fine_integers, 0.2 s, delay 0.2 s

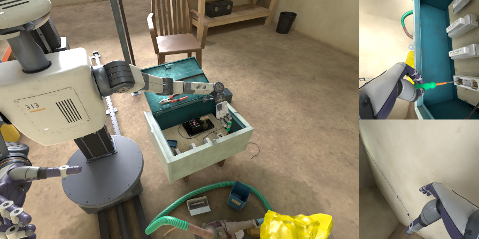R 498 53 903, 46 89 1, 80 -43 41, 96, tips 15 -12 123, 21 106 124, 4 106 125, -13 107 122, -28 104 102. L 126 750 386, 49 43 -76, -69 72 -4, 9, tips 15 -34 124, 23 -55 125, 6 -60 126, -10 -43 56, -22 -42 51. Base. Camera 702 199 1200, -65 27 -71, 41 91 -2
49806,5294,90309,-14042,-13238,-18498,9600,1496,-1203,12307,2111,10564,12424,395,10632,12533,-1254,10667,12163,-2812,10436,10223,12632,74958,38631,-9357,22693,2915,887,1479,-3392,12429,2295,-5542,12452,590,-6015,12600,-1031,-4318,5592,-2187,-4200,5106,0,0,0

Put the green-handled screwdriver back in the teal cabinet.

49817,5319,90291,-14050,-13240,-18490,9600,1492,-1200,12307,2112,10562,12425,393,10631,12533,-1256,10666,12164,-2814,10435,10224,12614,75265,38517,-6359,23612,1708,0,1579,-5199,11824,2237,-4918,12187,553,-4827,12017,-1046,-4348,5582,-2140,-4198,5096,4,-7,-2
